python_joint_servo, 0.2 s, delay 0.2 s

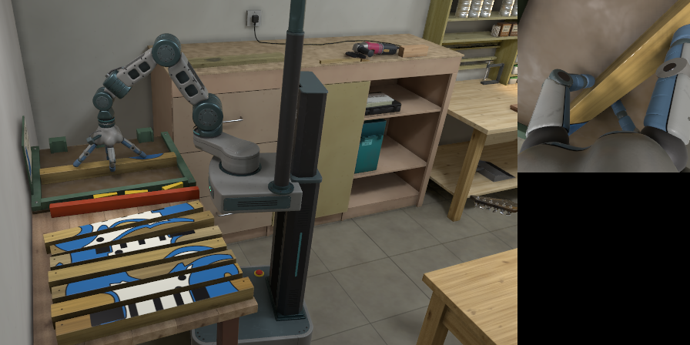R joints 47 -44 24 111 0 44 73, 538 -140 873, 0 0 -100, 24 -97 0, 48, tips 0 -34 157, 124 0 138, 0 33 157, -124 0 138. Torso joints 579. Base. Camera 286 1529 1770, -17 -86 -49, -99 16 6
arm.servo_j([0.825, -0.773, 0.423, 1.946, -0.003, 0.773, 1.281])
arm.gripper.move(0.048)
arm.move_thumb(0.000, -0.034, 0.157)
arm.move_index(0.124, 0.000, 0.138)
arm.move_middle(0.000, 0.033, 0.157)
arm.move_ring(-0.124, 0.000, 0.138)
torso.move(0.579)
base.move(0.000, 0.000, 0.000)

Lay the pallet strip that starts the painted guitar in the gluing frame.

arm.servo_j([0.826, -0.773, 0.422, 1.947, -0.003, 0.772, 1.281])
arm.gripper.move(0.028)
arm.move_thumb(0.000, -0.029, 0.157)
arm.move_index(0.123, 0.000, 0.139)
arm.move_middle(0.000, 0.028, 0.157)
arm.move_ring(-0.125, 0.000, 0.138)
